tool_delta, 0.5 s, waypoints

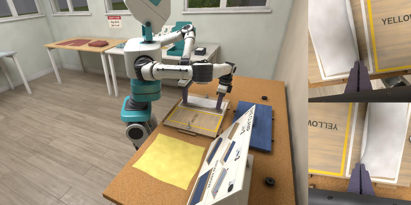R 351 635 988, -10 99 6, 47 0 88, 2. L 164 636 1088, 1 100 0, -48 1 -88, 2. Base. Camera 679, -3 50 86, 100 6 0

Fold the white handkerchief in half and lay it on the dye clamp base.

R499493506501500499520 L500506506499501500520 B500500500
